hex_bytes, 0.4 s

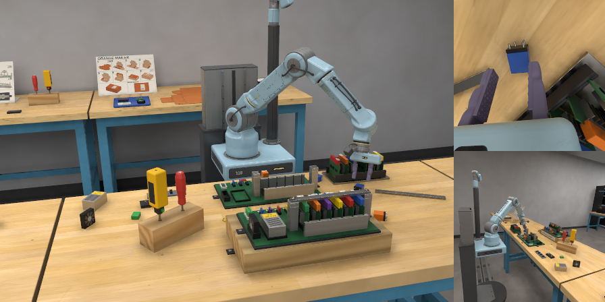R 457 630 1494, -16 95 -27, -87 0 49, 40. Base. Camera 686, -1 33 94, 100 2 0

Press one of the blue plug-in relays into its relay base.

7CF80995F7A77EC8FD72B800800800
